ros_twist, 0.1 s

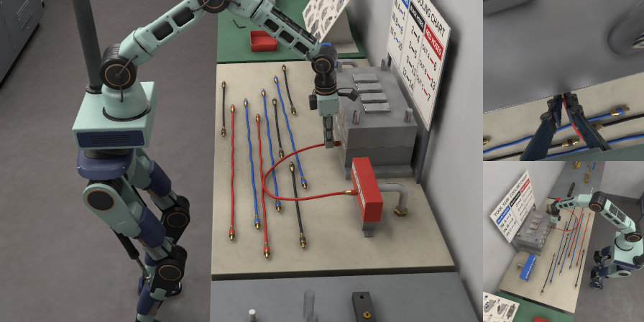R 654 -72 68, 11 -1 -99, 0 -100 1, 9. Base. Camera 383 -1483 1095, 0 79 -61, 100 -2 -3

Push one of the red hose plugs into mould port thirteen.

twist: {linear: {x: 0.011, y: 0.003, z: 0.010}, angular: {x: 0.00, y: 0.00, z: 0.00}}
gripper: {position: 0.024}
cmd_vel: {linear: {x: 0.000, y: 0.000}, angular: {z: 0.00}}
